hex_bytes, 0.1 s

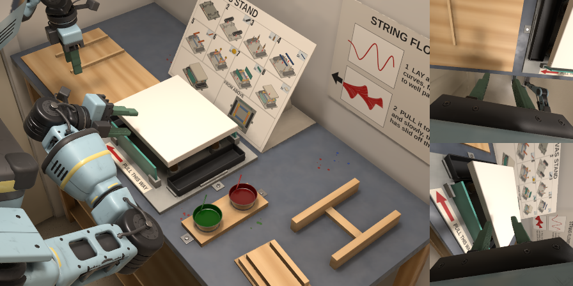R -204 854 959, 69 50 52, 40 -87 31, 42. L -363 832 1160, 1 100 1, 49 0 -87, 50. Base. Camera 995, 0 69 72, 100 1 0

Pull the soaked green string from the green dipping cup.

7FF82A7DD8008008009EC8008008008008008008C0800800800
